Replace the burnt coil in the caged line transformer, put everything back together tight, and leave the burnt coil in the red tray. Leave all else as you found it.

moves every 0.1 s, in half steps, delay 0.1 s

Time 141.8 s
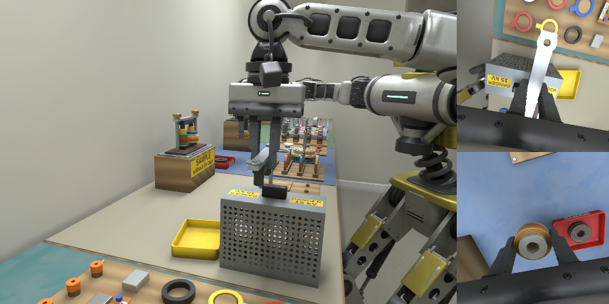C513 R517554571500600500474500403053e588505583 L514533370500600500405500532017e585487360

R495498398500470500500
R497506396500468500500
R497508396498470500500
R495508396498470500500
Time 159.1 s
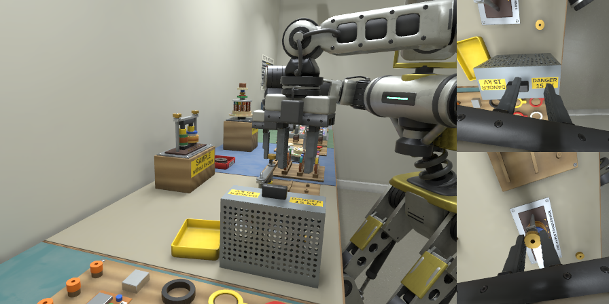C513 R531551455500600500593500462023e544499526 L530537382500600500583500444038e596478353

R500516500500508500500
R500510500500550500500
R502504500500594500500
R502502500500612500500e502488502
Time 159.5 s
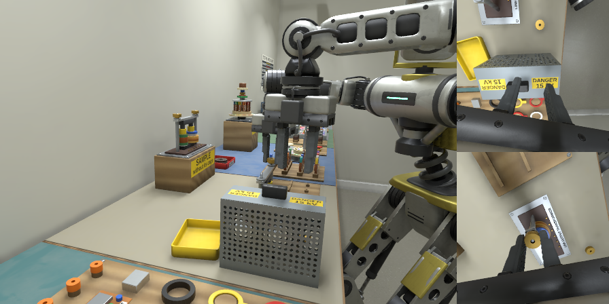C513 R530553455500600500564500424023e544500526 L529537382500600500583500444038e596478353

R502502500500616500500
R502502500500618500500
R502502500500618500500
R502502500500618500500
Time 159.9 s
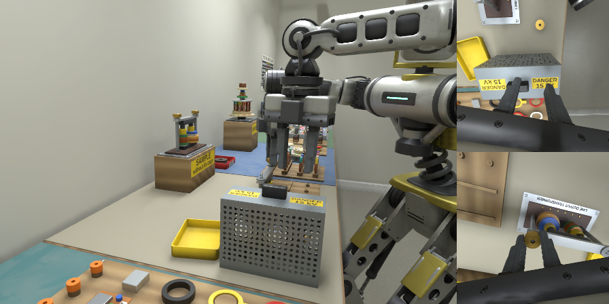C513 R530553455500600500480500402023e544498525 L529537382500600500583500444038e596478353

R502502500498618500500
R502502500498618500500e502490502
R502502500500618500500
R502502498500618500500
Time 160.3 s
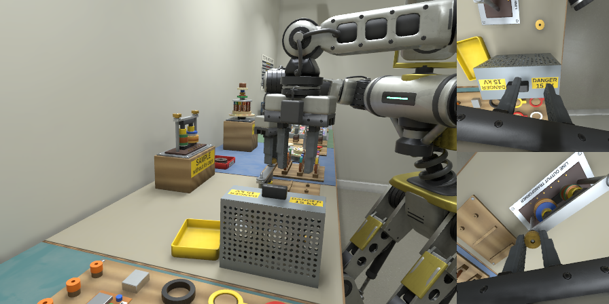C513 R531553455500600500417500445023e544496525 L530537382500600500583500444038e596478353

R502502498498618500500
R502502498498618500500
R500502498500616500500
R500502498500616500500e502486498
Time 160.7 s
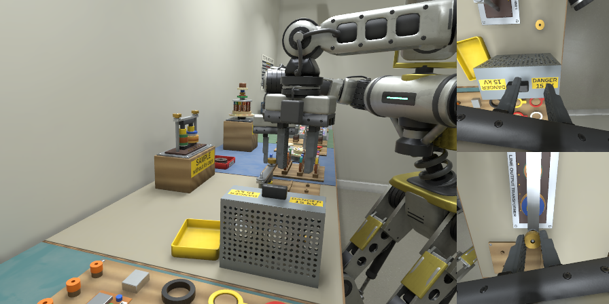C513 R531553455500600500409500541023e544495525 L530537382500600500583500444038e596478353

R500502498500618502500
R500502500500618502500
R500502500500618500500
R500502500500618500500
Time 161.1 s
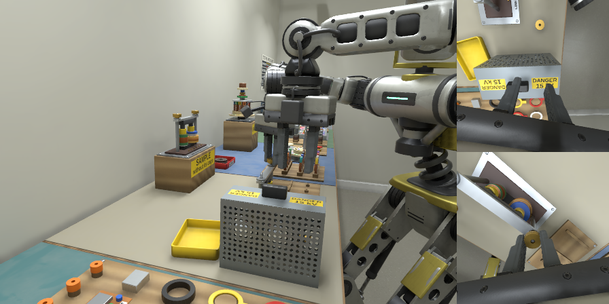C513 R531553455500600500465500594023e545492525 L530537382500600500583500444038e596478353

R500502500500618502500
R500502500500618500500e503484496
R500504500500618500500
R500504500500618500500
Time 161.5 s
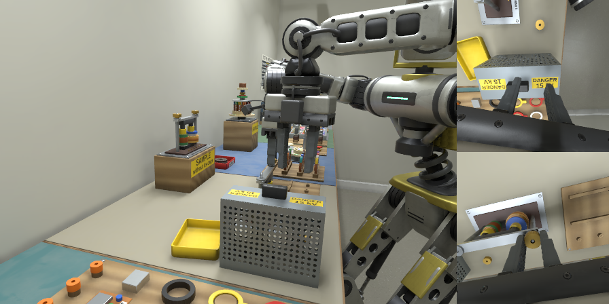C513 R531553455500600500561500579023e545489525 L530537382500600500583500444038e596478353

R500504500500618500500
R500504500500618500500
R500504500500608500500
R500504502500568500500
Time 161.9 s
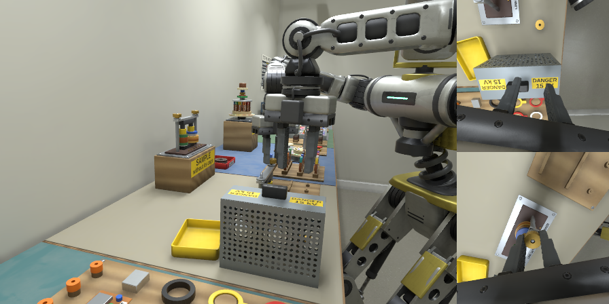C513 R531553455500600500600500510023e546487524 L530537382500600500583500444038e596478353

hold
hold
hold
R502504500500450500521e500500500
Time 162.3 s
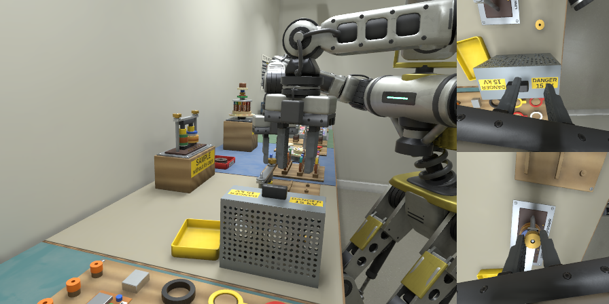C513 R531553455500600500600500505023e546487524 L530537382500600500583500444038e596478353

R502504500500400500500
R500502500500382500500
R498498500500382502500
R500498500500382502500
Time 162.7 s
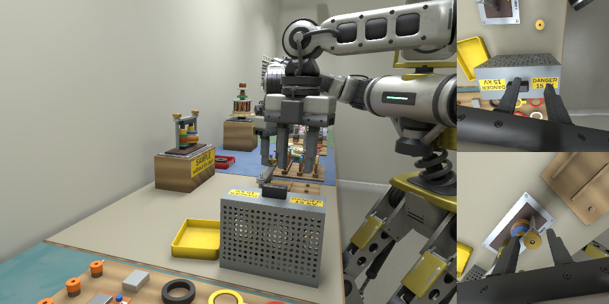C513 R531554455499600500555500583044e545489525 L530537382500600500583500444038e596478353

R500500500500382500500
R500500500500382500500
R498500500500384500500
R500500500500384500500
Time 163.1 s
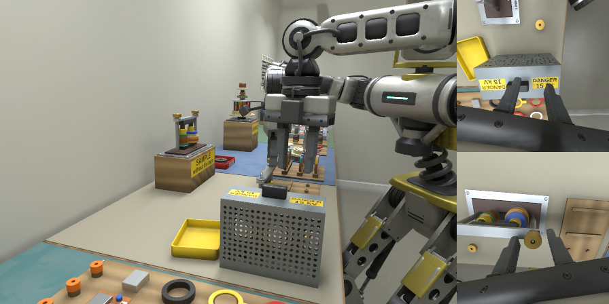C513 R531553455500600500480500598044e545492525 L530537382500600500583500444038e596478353

R500500500500382500500e500504502
R500500500500382500500
R500498500500382500500
R500500500500382500500
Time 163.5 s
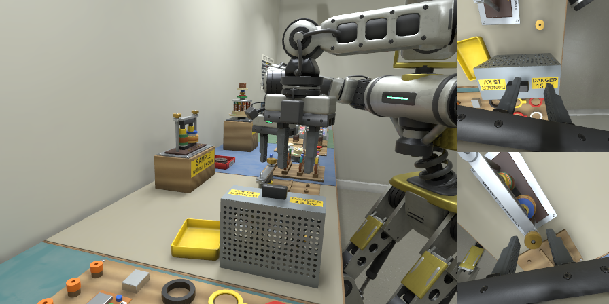C513 R531553455500600500411500545044e544494525 L530537382500600500583500444038e596478353

R500500502500382502500
R500500500500384502500
R500500500502384500500
R500500500502382500500e499504496
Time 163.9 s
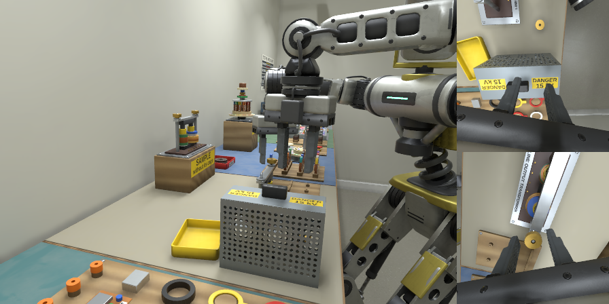C513 R531553455499600500414500449044e544497526 L529537382500600500583500444038e596478353

R500500500500382500500
R500500500500382500500
R500500500500382500500
R500500500500382500500
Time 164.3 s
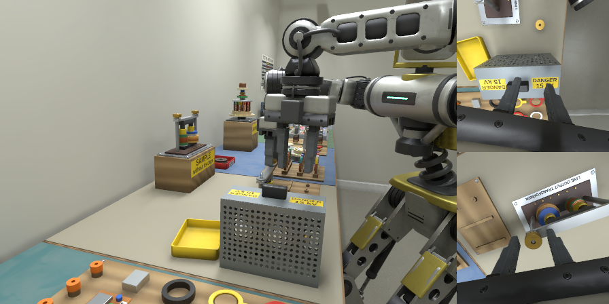C513 R531553455500600499487499401044e544498526 L529537382500600500583500444038e596478353

R500500500502384500500e500500500
R500500500502384500500
R500500500500398500460
R500500500500482500460
